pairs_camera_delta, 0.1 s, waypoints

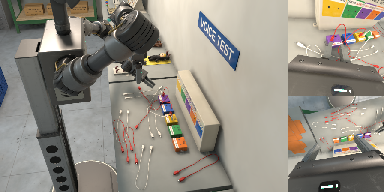R -33 -101 1146, 0 80 61, -20 -59 78, 110. L 57 -71 1710, 78 62 4, -33 47 -82, 24. Base. Camera 1086, 0 -80 -60

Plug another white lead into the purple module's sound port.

R: position x=+1 y=+2 z=+0 | L: position x=-52 y=-30 z=-25 rotation rx=-0.9 ry=-17.8 rz=+18.7 | base forward=+1 left=+0 turn_left=+0.0
